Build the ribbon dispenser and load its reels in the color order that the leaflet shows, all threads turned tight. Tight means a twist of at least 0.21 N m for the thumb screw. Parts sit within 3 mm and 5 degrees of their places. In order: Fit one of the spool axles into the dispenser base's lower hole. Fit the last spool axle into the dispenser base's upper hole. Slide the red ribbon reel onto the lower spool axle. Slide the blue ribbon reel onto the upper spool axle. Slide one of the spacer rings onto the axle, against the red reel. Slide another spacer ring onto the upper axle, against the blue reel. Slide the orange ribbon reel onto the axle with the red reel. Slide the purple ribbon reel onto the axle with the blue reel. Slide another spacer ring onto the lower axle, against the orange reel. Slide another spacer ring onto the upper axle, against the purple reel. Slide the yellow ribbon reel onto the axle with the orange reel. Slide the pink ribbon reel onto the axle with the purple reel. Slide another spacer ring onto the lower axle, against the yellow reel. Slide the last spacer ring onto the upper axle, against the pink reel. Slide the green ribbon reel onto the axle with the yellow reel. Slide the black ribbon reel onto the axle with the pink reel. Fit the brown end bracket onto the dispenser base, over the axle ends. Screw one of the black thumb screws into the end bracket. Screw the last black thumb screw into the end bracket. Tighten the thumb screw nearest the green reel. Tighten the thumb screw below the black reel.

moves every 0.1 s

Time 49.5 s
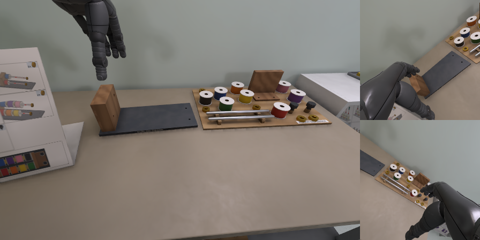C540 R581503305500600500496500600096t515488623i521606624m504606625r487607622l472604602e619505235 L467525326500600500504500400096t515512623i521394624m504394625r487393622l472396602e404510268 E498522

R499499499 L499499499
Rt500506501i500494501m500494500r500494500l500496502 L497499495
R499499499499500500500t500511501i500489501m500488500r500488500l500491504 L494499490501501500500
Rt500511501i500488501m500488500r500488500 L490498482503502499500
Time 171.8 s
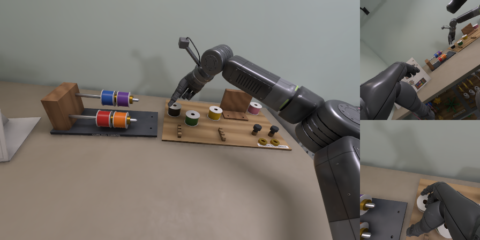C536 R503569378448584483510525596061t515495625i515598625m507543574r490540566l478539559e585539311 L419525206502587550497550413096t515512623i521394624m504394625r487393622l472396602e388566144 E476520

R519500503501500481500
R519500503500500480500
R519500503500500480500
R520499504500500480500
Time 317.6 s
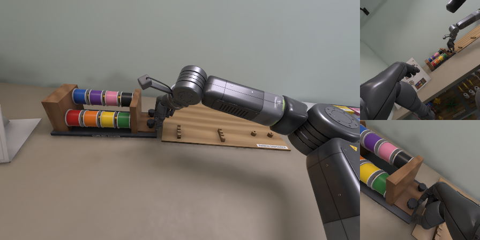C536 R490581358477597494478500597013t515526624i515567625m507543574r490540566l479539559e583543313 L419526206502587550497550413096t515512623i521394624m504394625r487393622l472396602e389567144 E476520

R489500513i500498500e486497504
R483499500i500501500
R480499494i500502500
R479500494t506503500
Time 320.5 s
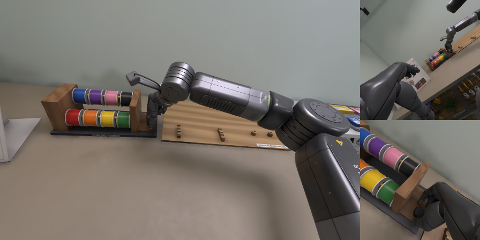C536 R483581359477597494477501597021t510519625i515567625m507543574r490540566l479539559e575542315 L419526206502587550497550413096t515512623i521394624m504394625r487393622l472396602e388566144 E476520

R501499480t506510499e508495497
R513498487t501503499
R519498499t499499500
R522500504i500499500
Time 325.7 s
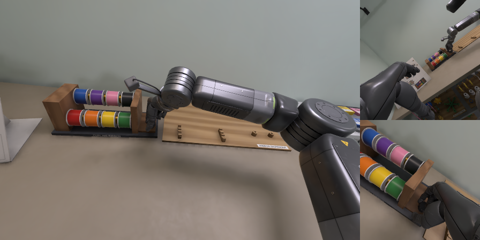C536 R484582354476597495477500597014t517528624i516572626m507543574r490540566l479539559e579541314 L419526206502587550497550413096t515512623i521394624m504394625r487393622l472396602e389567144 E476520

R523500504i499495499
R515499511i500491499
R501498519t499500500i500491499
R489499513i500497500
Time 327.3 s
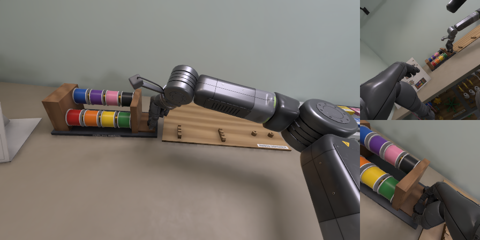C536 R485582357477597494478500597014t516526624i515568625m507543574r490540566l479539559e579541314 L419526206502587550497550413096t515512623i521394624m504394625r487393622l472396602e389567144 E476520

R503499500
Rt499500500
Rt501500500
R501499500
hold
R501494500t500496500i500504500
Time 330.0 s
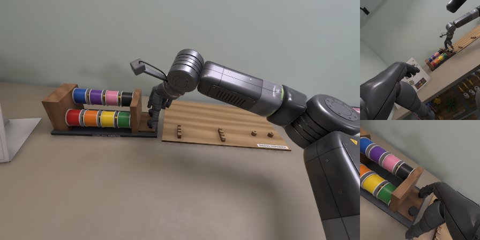C536 R487573357477597494478501597096t515489623i523605625m506600626r490540566l479539559e579538313 L419526206502587550497550413096t515512623i521394624m504394625r487393622l472396602e389567144 E476520

Rm501511499
Ri501501500
R500500500500499500500t500505501i501495501m500494500
R499500500t500510501i500489501m500488500
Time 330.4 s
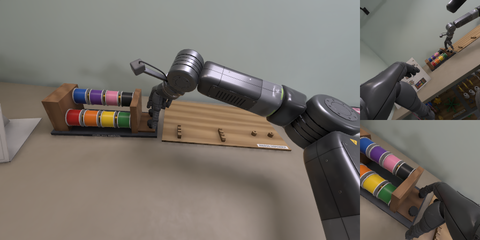C536 R486573357477597494477500597096t515489623i524603625m506605625r490540566l479539559e579538313 L419526206502587550497550413096t515512623i521394624m504394625r487393622l472396602e389567144 E476520

R499500500501497500500t500513501i500489500m500488500
R500501500501496500500t500513500i500493499m500488500
R500502500501495499500t499512500i500492499m500488500
R500503500500494499500t499512500i500489500m500488500
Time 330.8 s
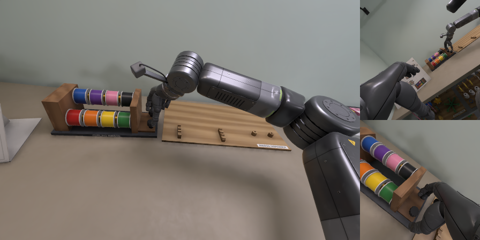C536 R486574357478597494472500596068t515506624i523590626m506588625r490540566l479539559e579539313 L419526206502587550497550413096t515512623i521394624m504394625r487393622l472396602e389567144 E476520

R500503500500493499500t500513500i500489500m500488500
R501504500501493499500t500511500i500488500m500489500
R501504500501493498500t500503500i500495500m500495500
R501505499501493498500t500502500i500495500m500497500
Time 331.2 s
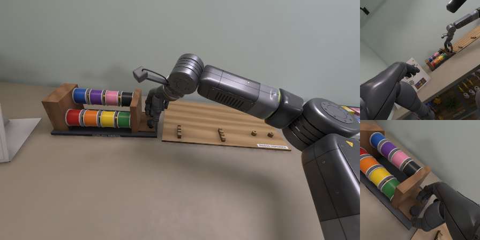C536 R486577357482598492462500592042t515518625i523576626m506574625r490540566l479539559e579540313 L419526206502587550497550413096t515512623i521394624m504394625r487393622l472396602e389567144 E476520

R501506499501494499500m500498500e501501500
R501508499t501514497i500492499m500492498r500500498l500500498e501502500
R501509500500498500500t500501500i500499500m500499500r500500501l500499500e501503500
R501509499t500499500r500500501l500500501
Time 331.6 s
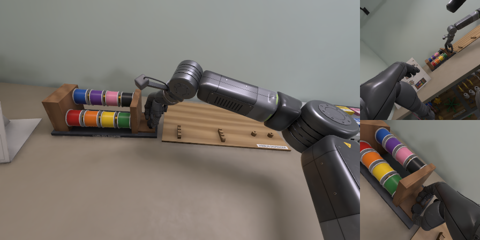C536 R486581357483598492457500590032t515524624i523571625m506570625r490540565l479539559e580542314 L419526206502587550497550413096t515512623i521394624m504394625r487393622l472396602e389567144 E476520

R501506500i500502500l500500501
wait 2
R501499499
hold
R501499499t500505500i500495500m500494500
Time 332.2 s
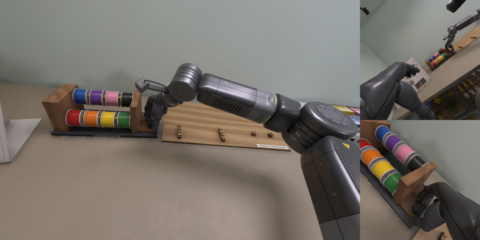C536 R486582357483598492457500590036t515521624i523572625m506572625r490540566l479539560e580542314 L419526206502587550497550413096t515512623i521394624m504394625r487393622l472396602e389567144 E476520

R501498499499501500500t500511500i500490500m500489500
Rt500504500i500499500m500498499
R501498499500500500500t501514496i499494498m500494497r500500498l500500498
R501498499501500500500t503526491i499489496m500490495r500500497l501500497
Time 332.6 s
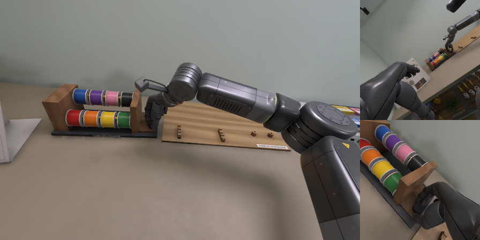C536 R486582357483598491457501590021t515529624i523566624m506565624r490540565l478539559e580542314 L419526206502587550497550413096t515512623i521394624m504394625r487393622l472396602e389567144 E476520

Rt504532487i498485495m499486494r500500497
R501498500501504501500r500500497l501501497
R501497500500511501500t504531487i498485495m499486494r500500497
R501497500500517500500r500500497l500500498
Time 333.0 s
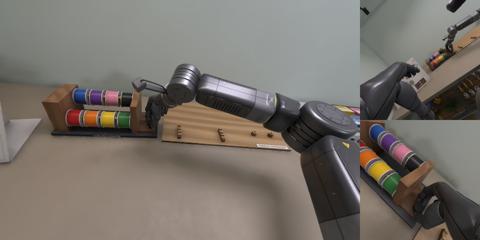C536 R486582357482598493466500594019t513530623i524565624m505564624r490540561l479540555e579542314 L419526206502587550497550413096t515512623i521394624m504394625r487393622l472396602e389567144 E476520

R501498500500519500500r500500497l500500498
R501498500501520500500t507531487l500500498
R501498500501520500500m500485494r500501497l500501498e486492502
R501497500501520500500
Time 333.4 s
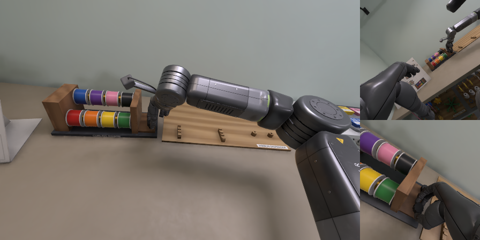C536 R485582357481598499493500600019t510530623i524564624m506565624r490541558l479540553e575540315 L419526206502587550497550413096t515512623i521394624m504394625r487393622l472396602e389567144 E476520

R501498500500519500500t510531487l500501498
R501498500500519500500
R501498500500520500500t512531487m499484493r500501499l500501499
R501498500501520500500e482492501
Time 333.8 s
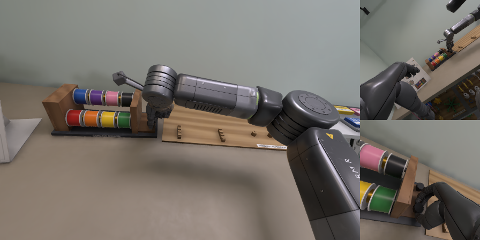C536 R485582356481598504520500598019t510530623i524564624m506565624r490542557l478542551e569538315 L419526206502587550497550413096t515512623i521394624m504394625r487393622l472396602e389567144 E476520

R501497500501520500500
R501497500500520500500t514531487r499501499
R501497500500520500500
R501498500500520500500
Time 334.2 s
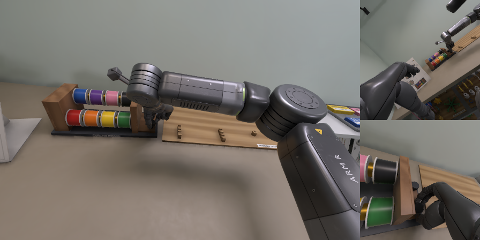C536 R485582356483598509545500589018t509531623i525563624m506564625r490543556l478542551e561536316 L419526206502587550497550413096t515512623i521394624m504394625r487393622l472396602e389567144 E476520

R501498500501519500500t516532486i497486495
R501497500501516500500
Rt518532486
hold
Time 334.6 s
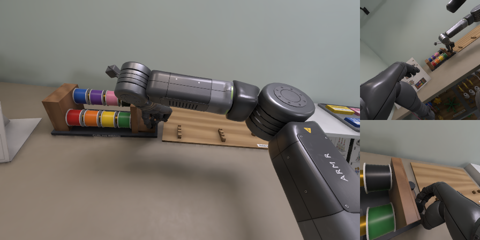C536 R485582356485598512559499580017t508531623i525563624m506564625r490543556l478542551e556536316 L419526206502587550497550413096t515512623i521394624m504394625r487393622l472396602e389567144 E476520

hold
R501498501499501501500t511517495i498493498m500491497
Rt499500500i500499500m500499500
Rt500499500i500501500m500501500
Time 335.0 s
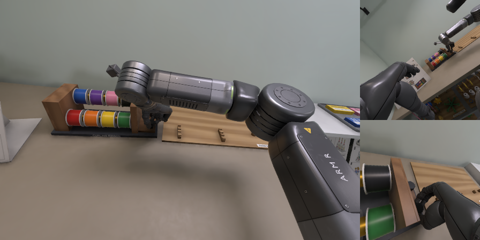C536 R485581356484598511560501580019t507530623i525563625m506565625r490543556l478542551e555536316 L419526206502587550497550413096t515512623i521394624m504394625r487393622l472396602e389567144 E476520

R501498500501501500500t501499500i500502500m500502500
Rt502499500i500503500m500502500
R501499500500499500500t502499500i500503500m500503500
R501499500500492500500t504492500i500507500m500506500r500500503l500499503
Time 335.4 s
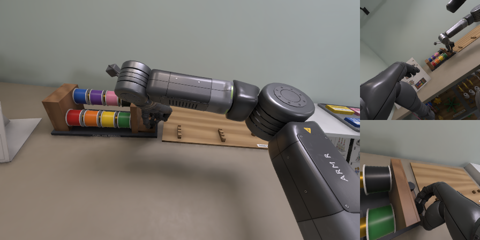C536 R485581357485598512560500580024t507527623i525566625m506568625r490543556l478542551e555536316 L419526206502587550497550413096t515512623i521394624m504394625r487393622l472396602e389567144 E476520

R502499500500485500500t507491501i499505501m500505500r500499504
R503499500500482500500t506494501i499504501r500498507l501498506e519498499
R503499500500481500500t504499501l500499503
R502498500500481500500i499501500r500501503l500500503
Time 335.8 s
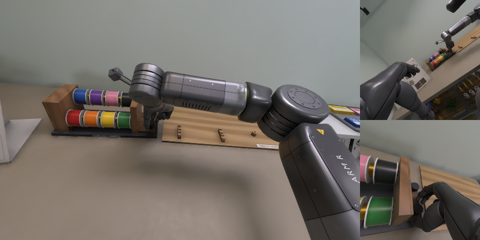C536 R485581357482598507536500593037t515520624i524572626m506572625r490541563l478540556e562536316 L419526206502587550497550413096t515512623i521394624m504394625r487393622l472396602e389567144 E476520

R501499500500481500500r500500502l500500502
R501499501500481501500r500500502
R502499501500480501500r500499502
R502499501500481501500l501500501
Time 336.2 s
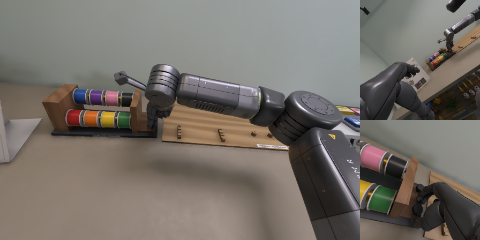C536 R486581357481598502509500600037t515521624i524573625m506572625r490541565l478540558e570538315 L419526206502587550497550413096t515512623i521394624m504394625r487393622l472396602e389567143 E476520

R502498500500482500500
R501499500500489500500
Rl500499501
R501499499500499501500
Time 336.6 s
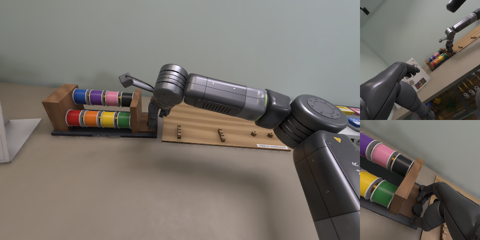C536 R485581357481598499496500600037t515521624i524573625m506572625r490540566l478539559e574540315 L419526206502587550497550413096t515512623i521394624m504394625r487393622l472396602e389567143 E476520

hold
hold
R501499500499500500500t500503500i500497500m500498500
R501500499498500499500t500509500i500491500m500492500
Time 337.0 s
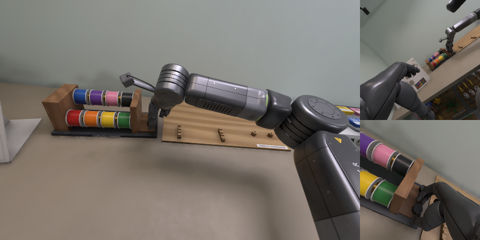C536 R486581357480598498495501600033t515522624i524571625m506571625r490540566l478539560e574540315 L419526206502587550497550413096t515512623i521394624m504394625r487393622l472396602e389567143 E476520

R501500498499500499500t500503500i500497500m500497500e498497500
R502500498501500500500t501510498i500496499m500496499r500500499l501500499e501496499
Rt502521494i499491497m500491497r500500497l501500497
Rt503532487i498484495m500485494
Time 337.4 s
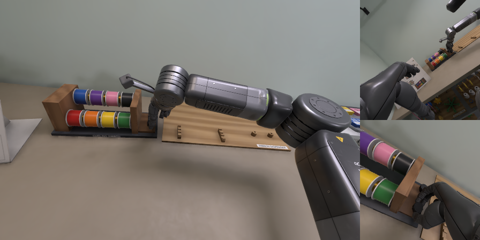C536 R486582357481598499495500600020t516530624i524566625m506565624r490540564l479539558e574539315 L419526206502587550497550413096t515512623i521394624m504394625r487393622l472396602e389567144 E476520

Rt503532487i498483495m500486495r500500497l501501497
Rr500500497l501501497
Rm499487495
R501498500500501500500t503532486m499487494r500501497l500500498
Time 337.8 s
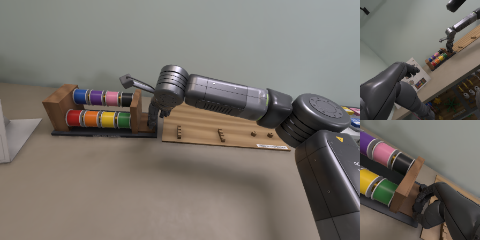C536 R486582357481598499495500600019t516530624i524565625m506564624r490540560l479540555e574539315 L419526206502587550497550413096t515512623i521394624m504394625r487393622l472396602e389567144 E476520

R501498500500508500500l500500498
R501498500500515500500
R500498500501519500500i497484494r500501497l500501498
R501498500501520500500
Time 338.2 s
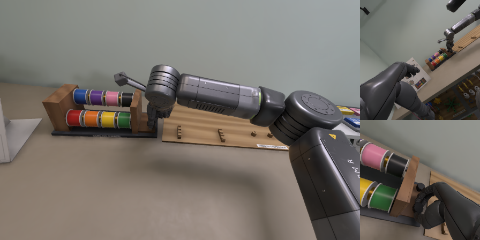C536 R485582357481598503515500599018t511531623i524564625m506565624r490541557l478540552e570538315 L419526206502587550497550413096t515512623i521394624m504394625r487393622l472396602e389567144 E476520

R501498500500520500500
R501498500500520500500t510531487m499485494r500501499l500501499
R502498500500520500500e479495501
R502498500501520500500t514531487m499484493r500501499
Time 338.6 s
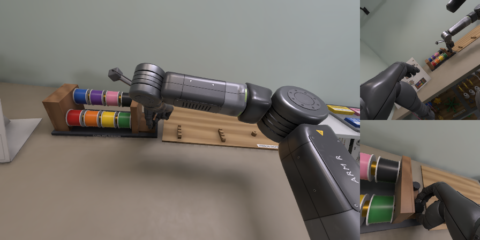C536 R485582356482598507541501591017t507532623i525563625m506566625r490542556l478542551e563536316 L419526206502587550497550413096t515512623i521394624m504394625r487393622l472396602e389567144 E476520

R502498500501521500500
R502498500500520500500t518530487
R502498500500513500500
Rt520530487
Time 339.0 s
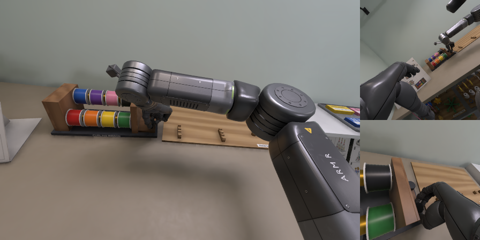C536 R485581356484598511559501581016t506532622i525563625m505564624r490543556l478542551e556536316 L419526206502587550497550413096t515512623i521394624m504394625r487393622l472396602e389566144 E476520

hold
R502498501500502500500
Rt522530487m500486494
hold
Rt515523492i497489496m500490496
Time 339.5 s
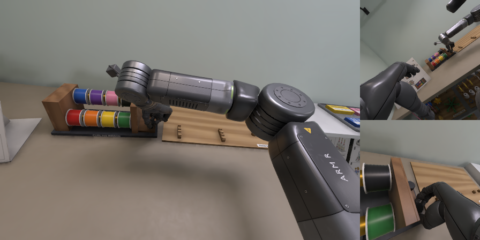C536 R485581356485598511559501580016t507532623i525563625m505564624r490543556l478542551e556536316 L419526206502587550497550413096t515512623i521394624m504394625r487393622l472396602e389567144 E476520

Rt506508499i499496499m500497499
Rt499500500i500501500m500501500
Rt500499500
Rt501499500i500502500m500502500
Rt502499500i500503500m500503500
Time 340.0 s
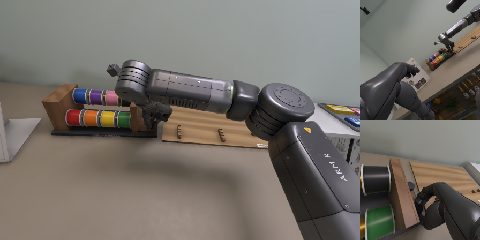C536 R486581357485598511560501580021t505529623i525565625m505566624r490543556l478542551e555536316 L419526206502587550497550413096t515512623i521394624m504394625r487393622l472396602e389567144 E476520

R500497500t503494500i500506500m500506500r500499501l500499501
R500489500t508491501i499507501m500507501r500497503
R501480500500498500500t509492501m501504501r500498506l501498505e500488497
R502477502500493500500t506497501l501499504
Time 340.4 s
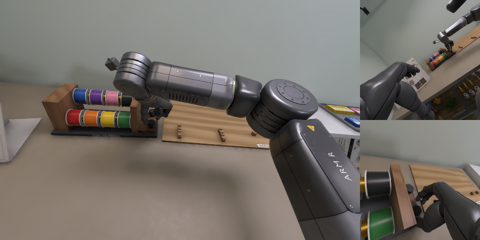C536 R485576357485598511559500581037t513520624i524572626m506572625r490540560l478540554e555534315 L419526206502587550497550413096t515512623i521394624m504394625r487393622l472396602e389567144 E476520

R502480506500487500500i499501500m501501500r500500503
R501486509500483500500r500500502l500500502
R501490511501481500500t501501500r500500502
R501493512501480500500r500500502l500500502
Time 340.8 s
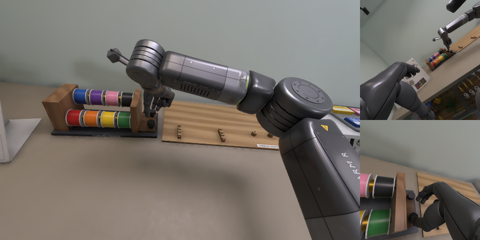C536 R485571361483598507537500593037t514521624i524573626m506573625r490540563l478540557e560532315 L419526206502587550497550413096t515512623i521394624m504394625r487393622l472396602e389567144 E476520

R501495513500480500500r500500502l500500502
R500497513500480501500r500500502
R500498513500480501500r500500502l500500502e513505500
R501500513500480500500e511505500
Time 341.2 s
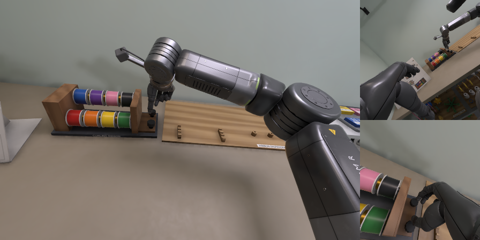C536 R485570366482598502509500600037t515521624i524573626m506573625r490540566l478539559e566534315 L419526206502587550497550413096t515512623i521394624m504394625r487393622l472396602e389567143 E476520

R501500513500480500500l501500501e510506500
R500502513500480501500e510508500
R501503513501480501500
R501506511501480501500
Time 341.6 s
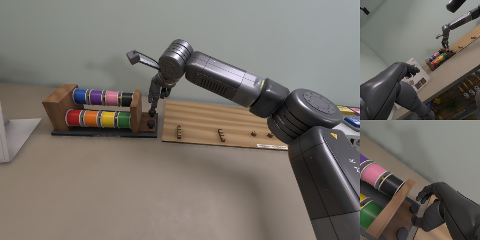C536 R484572372482598497480500598037t515521624i524573626m506573625r490540566l479540560e569537315 L419526206502587550497550413096t515512623i521394624m504394625r487393622l472396602e389567143 E476520

R501508509500481500500
R501512507500484500500
R500515505500487501500
R501518502500493501500
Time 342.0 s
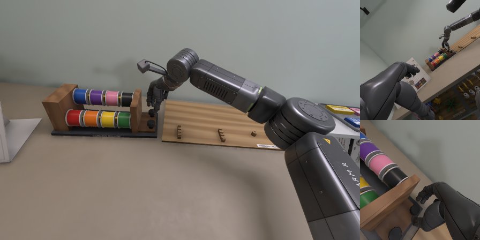C536 R484578375483598492459500591037t515521624i524573626m506573625r490540566l479540560e570542316 L419526206502587550497550413096t515512623i521394624m504394625r487393622l472396602e389567143 E476520

R501516501
R501509499
hold
hold
R500500499500499500500t500502500i500496500m500497500
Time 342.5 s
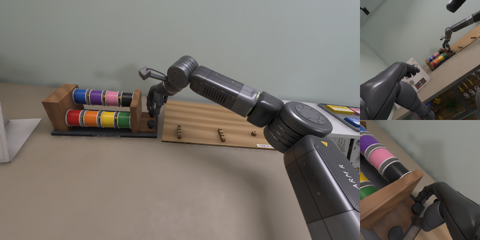C536 R484581375482598493459500591037t515521624i524573626m506573625r490540566l479540560e571545316 L419526206502587550497550413096t515512623i521394624m504394625r487393622l472396602e389567143 E476520

R500500499500498499500t500508500i500491500m500492500
R500500499t500506500i500494500m500494500
Rt501509499i500496499m500496499r500500499l500500499
Rt502520494i499490497m499491496r500500497l500500497
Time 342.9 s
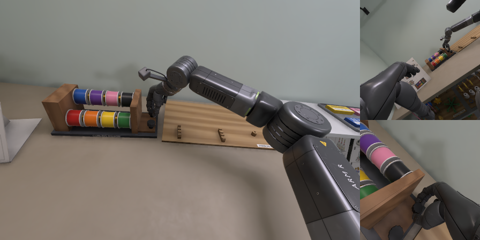C536 R484582374484598492457500590024t515527624i524566626m506566625r490540566l479539559e571545316 L419526206502587550497550413096t515512623i521394624m504394625r487393622l472396602e389567143 E476520

R501498499500501501500t504532488i498484495m499486494
R501498499500508501500t504532487i498483494m499487494r500500497l501500497
R501498499500515500500t504532487i497482494m500487495r500500497
R500498499501518500500m500487495r500500497l500500498e494491500
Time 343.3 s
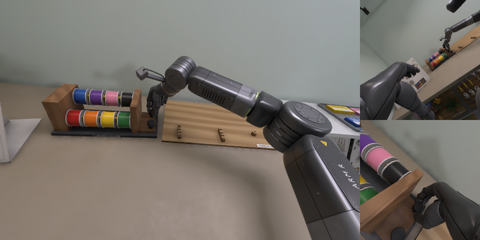C536 R484582374482598494467500594019t513530624i525564625m506564624r490540562l479540556e570544316 L419526206502587550497550413096t515512623i521394624m504394625r487393622l472396602e389567143 E476520

R500498499501519500500t507532487r500500497l500500498
R501498499500519500500m499485494r500500497l500500498
R501498500500519500500
R501498500500519500500t511531487r500501498l500501498
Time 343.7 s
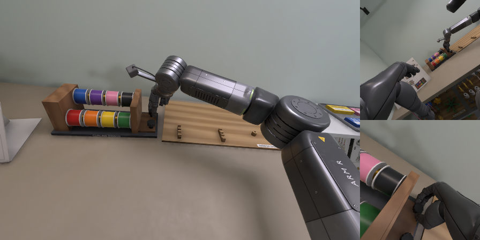C536 R484581374481598499493500600018t509530623i524563625m506564625r491540559l479540553e567541316 L419526206502587550497550413096t515512623i521394624m504394625r487393622l472396602e389567143 E476520

R501498499501519500500
R501498499501520500500t513530488i497485494m500486493
R501498499500520500500t514529489m500486494r499501499l500501499e483494500
R501498500500520500500i497486495
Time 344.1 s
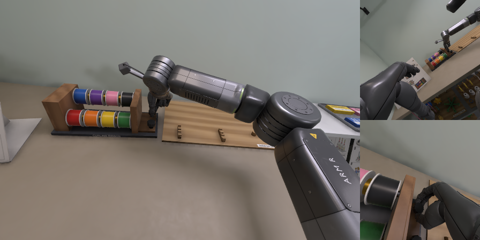C536 R484581374482598504520500598018t509530623i524563625m507565625r490541557l479541552e561540316 L419526206502587550497550413096t515512623i521394624m504394625r487393622l472396602e389567143 E476520

R501498500500519500500t515528489r499501499l500501499
R501498499501519500500t516528489r500501499
R501498499501519500500
R501498500500520500500e479496498
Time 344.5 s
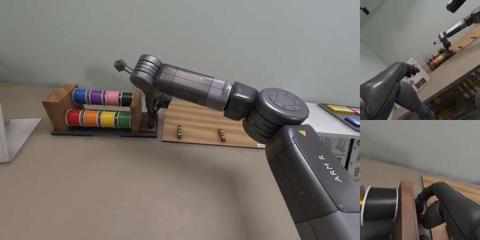C536 R484581374484598509545499590018t508530623i524563625m507565625r490542556l478542551e554539316 L419526206502587550497550413096t515512623i521394624m504394625r487393622l472396602e389567143 E476520

R501498500500519500500t518527489r500501500
R501498499500512500500
hold
Rt521526490
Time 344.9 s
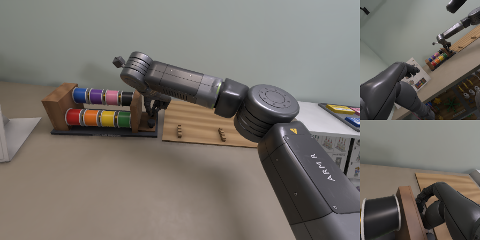C536 R484581374485598511559500581018t508531623i524563625m507565625r490543556l478542551e549538316 L419526206502587550497550413096t515512623i521394624m504394625r487393622l472396602e389566144 E476520

Ri497487495
R501498500t514520493i498490496m499489495
Rt506507499i499497499m499496499
R501498500500502501500t500499500i500501500m500501500
Rt500499500
R501499500500501500500t501499500i500502500m501502500
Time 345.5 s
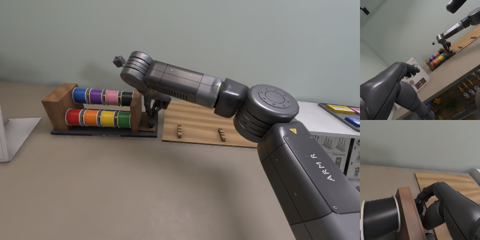C536 R484581374485598511560500580022t506528623i524564625m507566625r490543556l478542551e549538316 L419526206502587550497550413096t515512623i521394624m504394625r487393622l472396602e389566144 E476520

Rt501499500i500502500m500502500
R501499499500499500500t502495500i500506500m500506500r500499501l500499501
R501499499500492500500t506492501i500507500m500506500r500498504l500500503
R502499500500485500500t507494501m500504500l500499504
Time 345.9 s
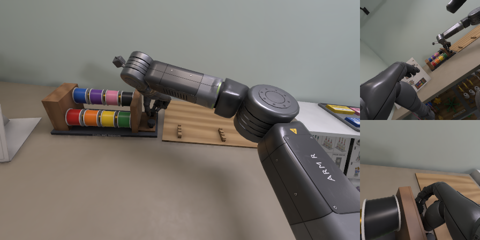C536 R484581374485598511556500583032t509523624i524570625m507572625r490542558l478541552e550538316 L419526206502587550497550413096t515512623i521394624m504394625r487393622l472396602e389566144 E476520

R503499500500482500500r500499507l501497504
R503499500500481500500m499500500l501498504
R502499500500481501500t501500500r500500504l500500503e519500500
R501499500500481501500r500500502l500500503
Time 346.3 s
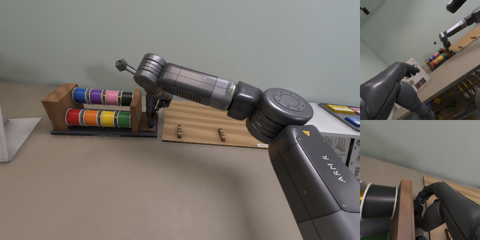C536 R484581374482598506532500595037t514520624i524572625m506573625r490540564l479539557e558539316 L419526206502587550497550413096t515512623i521394624m504394625r487393622l472396602e389567143 E476520

R502498500500481501500
R502500500500481500500r500500501
R502498500500481500500
R501498500500482500500
